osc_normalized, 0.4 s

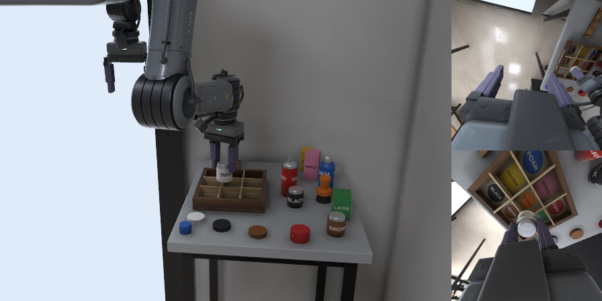R 259 -284 99, 1 0 -100, -41 -91 0, 42. L 320 -21 288, 0 0 -100, 0 -100 0, 94. Base. Camera -831 -408 555, 93 10 -35, 11 -99 0

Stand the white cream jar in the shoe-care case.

[-0.210, 0.197, -0.060, 0.000, 0.012, 0.141, 0.20, 0.000, 0.000, 0.000, 0.000, 0.000, 0.000, -1.00, 0.000, 0.000, 0.000]
